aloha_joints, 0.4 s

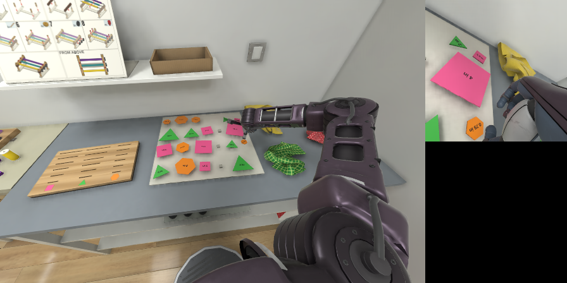R joints 98 69 -124 97 -132 63 -82, 496 -428 63, 0 0 -100, 62 -78 0, 17, tips 14 19 90, 14 60 91, 6 36 63, -8 34 56, -18 33 50. Torso joints 642. Base. Head -28 47. Camera 121 -41 563, 60 -32 -73, -47 -88 0
[1.714, 1.200, -2.156, 1.698, -2.303, 1.105, -1.423, 0.21, 0.014, 0.019, 0.090, 0.014, 0.060, 0.091, 0.006, 0.036, 0.063, -0.008, 0.034, 0.056, -0.018, 0.033, 0.050, 0.642, 0.000, 0.000, 0.000, -0.489, 0.819]

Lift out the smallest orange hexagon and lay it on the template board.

[1.701, 1.194, -2.157, 1.688, -2.306, 1.099, -1.409, 0.21, 0.014, 0.018, 0.091, 0.014, 0.061, 0.092, 0.005, 0.037, 0.063, -0.008, 0.034, 0.056, -0.018, 0.033, 0.050, 0.642, 0.000, 0.000, 0.000, -0.491, 0.819]
